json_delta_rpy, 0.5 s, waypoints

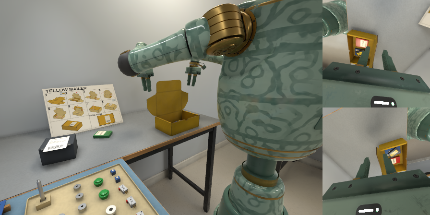R 588 -113 261, 2 15 -99, -100 -6 -3, 38. L 535 252 258, 2 -14 -99, 99 15 0, 35. Base. Camera -272 592 374, 85 -46 -25, -47 -88 -1

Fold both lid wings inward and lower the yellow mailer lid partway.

{"right": {"position": {"x": 0.0, "y": 25.5, "z": -2.1}, "rotation": {"roll": -0.7, "pitch": 1.9, "yaw": 5.3}, "grip": 0.32}, "left": {"position": {"x": -0.3, "y": -0.2, "z": 0.2}}, "base": {"forward": -0.1, "left": 0.0, "turn_left": 0.0}}
